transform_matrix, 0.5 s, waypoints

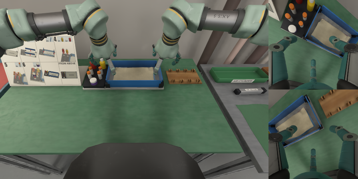R 587 -129 186, 35 0 -94, -81 -50 -30, 100, tips 0 -58 147, 50 29 147, -50 29 147. L 587 124 185, 35 0 -94, 81 -50 30, 100, tips 0 58 147, 50 -29 147, -50 -29 146. Base. Head 0 48. Camera 106 0 537, 66 0 -75, 0 -100 0
right matrix: 0.469 -0.809 0.354 0.587 -0.864 -0.503 -0.003 -0.129 0.181 -0.305 -0.935 0.186; gripper: 0.100; thumb: 0.000 -0.058 0.147; index: 0.050 0.029 0.147; middle: -0.050 0.029 0.147
left matrix: 0.468 0.810 0.353 0.587 0.865 -0.502 0.005 0.124 0.181 0.304 -0.935 0.185; gripper: 0.100; thumb: 0.000 0.058 0.147; index: 0.050 -0.029 0.147; middle: -0.050 -0.029 0.146
base: 0.000 0.000 0.000
head: -0.001 0.838

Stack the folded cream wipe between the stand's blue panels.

right matrix: 0.476 -0.782 0.401 0.490 -0.863 -0.503 0.045 -0.188 0.166 -0.368 -0.915 0.215
left matrix: 0.474 0.783 0.402 0.490 0.865 -0.500 -0.045 0.183 0.166 0.369 -0.915 0.215; index: 0.051 -0.029 0.147; middle: -0.051 -0.029 0.147
head: 0.000 0.838
